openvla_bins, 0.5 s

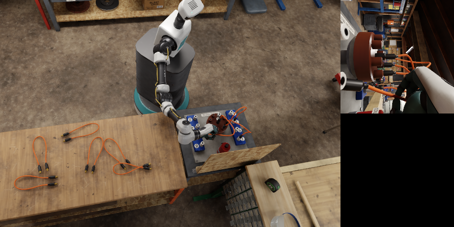R 283 132 1530, 79 48 39, 50 -86 3, 0, tips 18 36 106, 19 52 108, 7 45 63, -10 42 56, -22 42 51. Base. Camera 2387, 10 -45 -89

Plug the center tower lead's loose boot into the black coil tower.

127 100 105 129 125 122 0 128 128 128 128 128 128 128 128 128 128 129 127 128 128 128 128 128 128
